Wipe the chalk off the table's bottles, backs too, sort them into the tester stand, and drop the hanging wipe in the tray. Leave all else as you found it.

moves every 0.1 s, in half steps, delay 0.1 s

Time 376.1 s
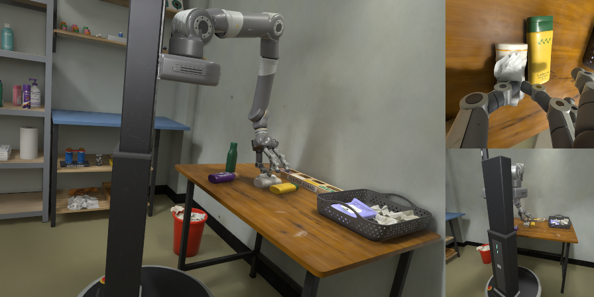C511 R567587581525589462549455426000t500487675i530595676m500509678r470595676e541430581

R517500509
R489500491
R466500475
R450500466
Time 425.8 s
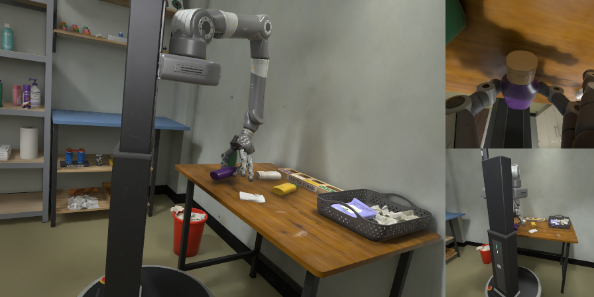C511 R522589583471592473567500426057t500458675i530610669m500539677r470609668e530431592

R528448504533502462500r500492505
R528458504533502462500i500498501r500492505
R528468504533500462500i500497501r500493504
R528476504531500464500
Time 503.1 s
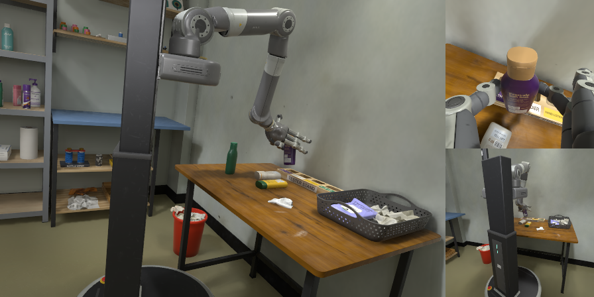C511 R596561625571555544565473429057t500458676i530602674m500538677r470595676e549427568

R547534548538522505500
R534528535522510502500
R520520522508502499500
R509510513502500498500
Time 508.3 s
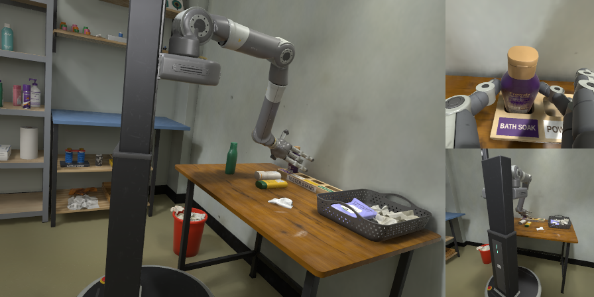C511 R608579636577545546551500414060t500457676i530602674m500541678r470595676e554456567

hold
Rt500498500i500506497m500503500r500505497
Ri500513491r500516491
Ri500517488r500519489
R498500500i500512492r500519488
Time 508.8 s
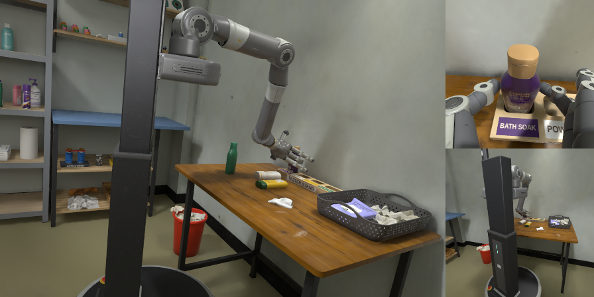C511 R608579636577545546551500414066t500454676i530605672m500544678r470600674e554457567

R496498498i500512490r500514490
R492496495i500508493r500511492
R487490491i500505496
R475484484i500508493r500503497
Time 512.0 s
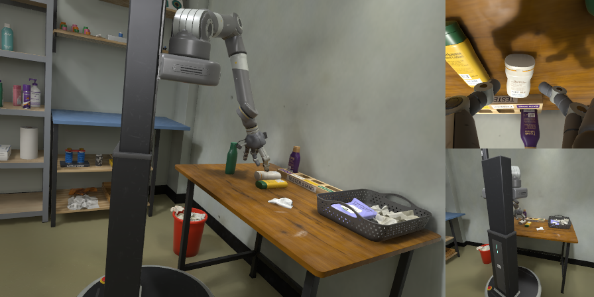C511 R561585607541590515465501594067t500454676i530625657m500544678r470625657e500430610

R514530505
R518536505
R518538505
R516536505
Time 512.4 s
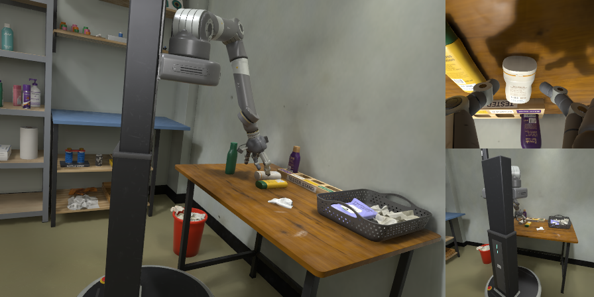C511 R564590608541590514466501594070t500452676i530625657m500546678r470625657e503436610

R512526505
R508516503
hold
R500502498
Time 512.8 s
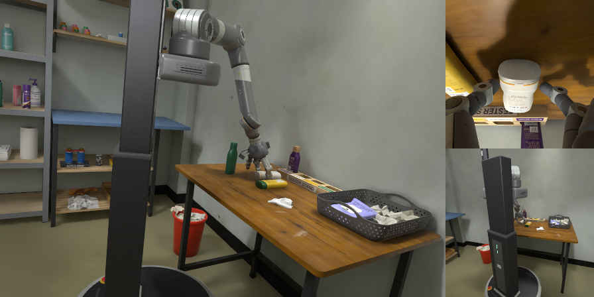C511 R567597609541590514466501594070t500452676i530625657m500546678r470625657e505442610

hold
hold
Rt500504500m500496500
Rt500505500m500495500
hold
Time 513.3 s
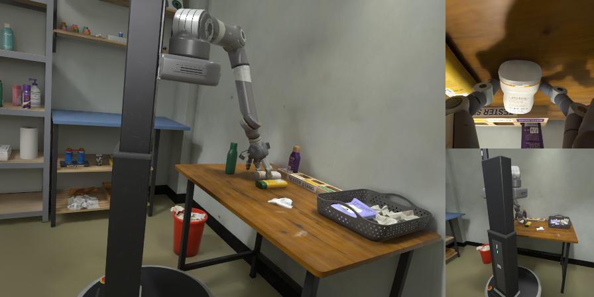C511 R567597609541590515466500594068t500453676i530625657m500544678r470625657e505443610

Rt500505500m500495500
Rt500505500m500495500
Rt500505500
Rt500505500m500495500
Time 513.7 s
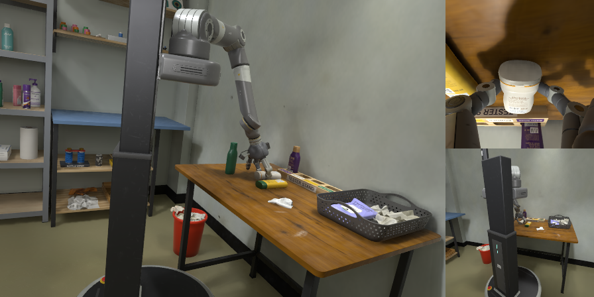C511 R567597609541590515466500594056t500459676i530625657m500539678r470625657e505443610

Rt500505500m500496500
Rt500500501m500500501
Rt500506499i500497503m500489498r500498502
Rt500514497i500493506m500478494r500495505
Rt500520494i500493506m500470490r500491508
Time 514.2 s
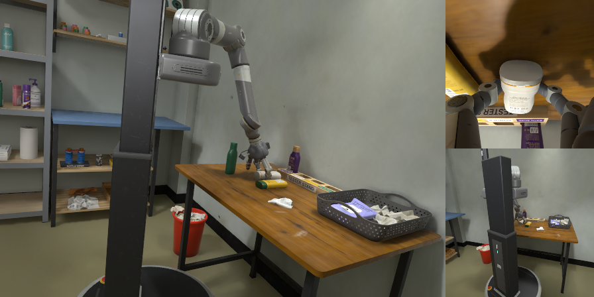C511 R567597609541590515466500594051t500461676i530624658m500536678r470624658e505443610

R500498500i500492506m500472491r500491507
R502484500t500521494i500492506m500471491r500492506
R506468500502500498500i500492506r500492506
R514448499507502492500i500492505r500492505
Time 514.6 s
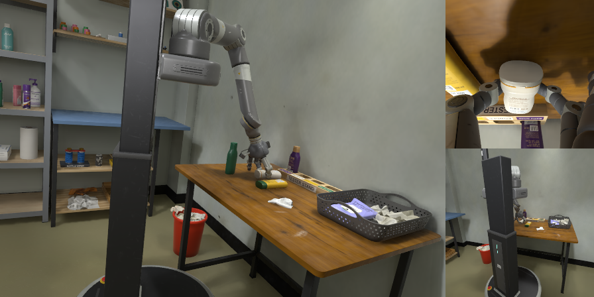C511 R567596609541590515466500594048t500463675i530615664m500535677r470614665e505441610

R520432499513506487500t500520495i500492505r500492505
R526428500523516482500i500492505
R532432500536526479500i500492505r500494504
R536446499548536479500i500492504r500494503
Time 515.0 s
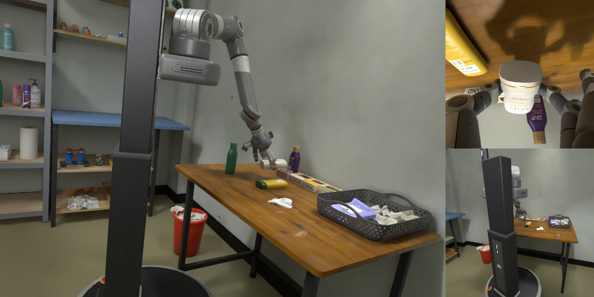C511 R573580610552582523473490596048t500463675i530605672m500535677r470605671e502433610

R534462499557544484500
R534472499565548489500
R534480499571548493500i500496502r500497501
R534484499574546499500r500496502
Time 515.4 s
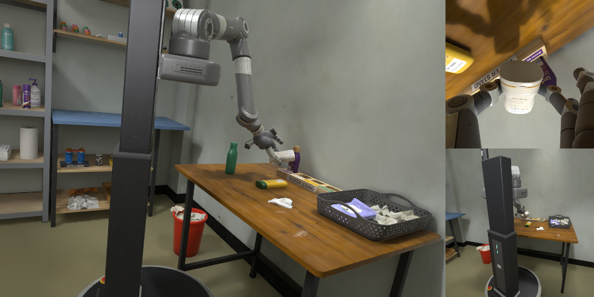C511 R581571610570563534503450586048t500463675i530598675m500535677r470600674e507434608

R536486501578542506500
R538488501579540512500
R538490501579538520500
R538492503578536526500e579512438
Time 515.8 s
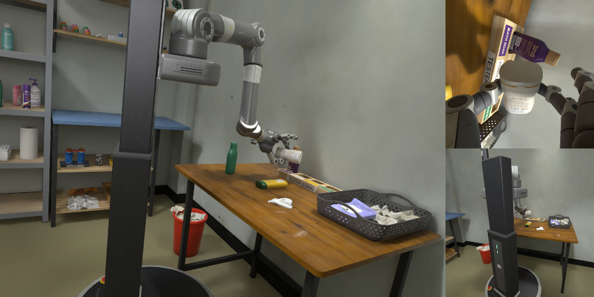C511 R589568610579545541530413538048t500463675i530595677m500535677r470596676e525439599

R538492505578534532500e571504435
R538494505577534540500
R540496503575534544500
R542496505573536545500
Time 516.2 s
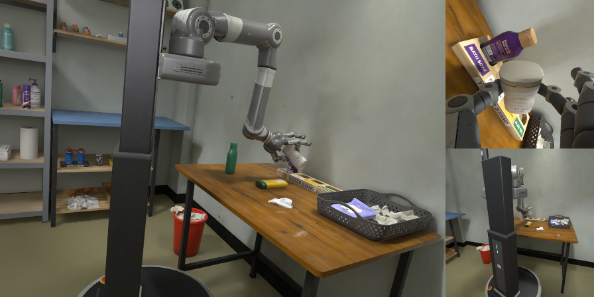C511 R597566611580541544555421473048t500463675i530595677m500535677r470596676e542440583

R544500507573536545500
R549506510571534543500
R553512512565532541500
R553516514552526534500e528524446
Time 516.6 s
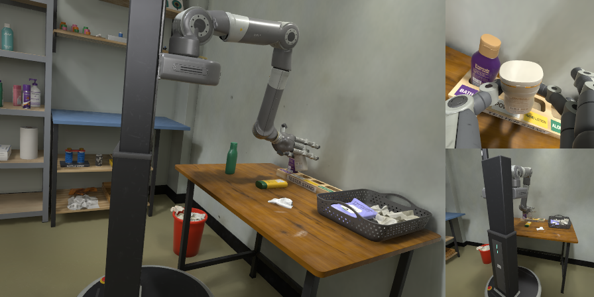C511 R607567613579543544560463429048t500463675i530595677m500535677r470596676e554440565

R549520516538518525500e516528469
R537520515521510514500e509528485
R527516510508504507500e504522494
R514510505e500510502
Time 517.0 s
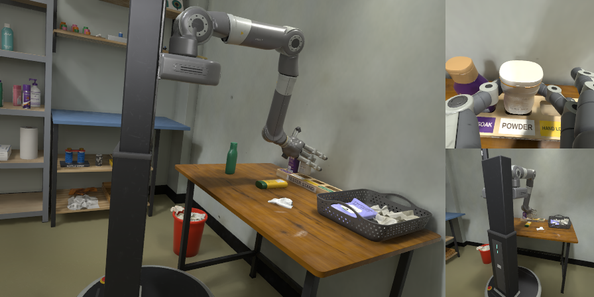C511 R618571616578544545551499414048t500463675i530595677m500535677r470596676e559446556

R504502502500500500500
R498498500
hold
R500500500
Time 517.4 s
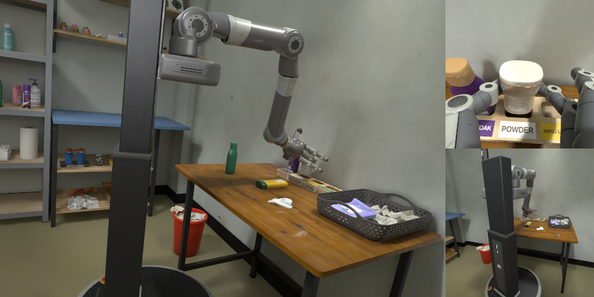C511 R619572616578544545550500414048t500463675i530595677m500535677r470596676e559447556

R500504502
R500508502500498500500
R500510500
R500512498
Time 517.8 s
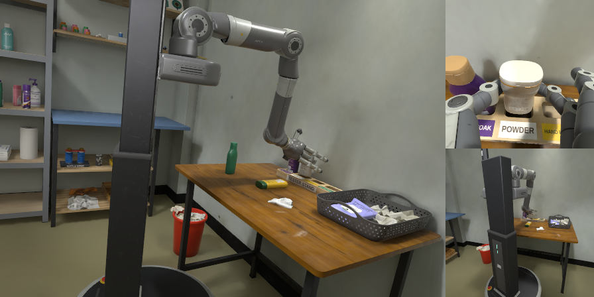C511 R619573617577544546551500414048t500463675i530595677m500535677r470596676e559448556

R500512500
R500510500
R500510500
R500510500
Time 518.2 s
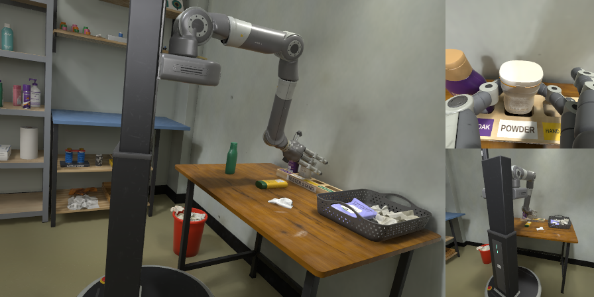C511 R619576617577544546551500414048t500463675i530595677m500535677r470596676e559451556

R500510500
R498512500
R498512500
R500510500
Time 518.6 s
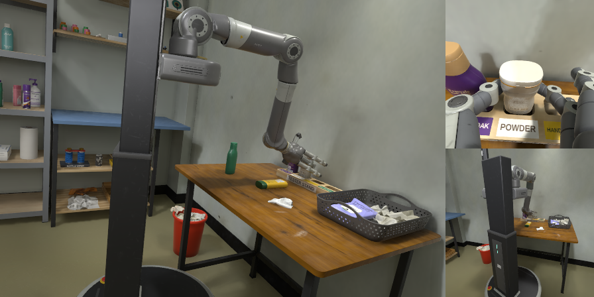C511 R619579617577544546551500414048t500463675i530595677m500535677r470596676e559453557

R500510500
R500510498
R500510498
R500510500
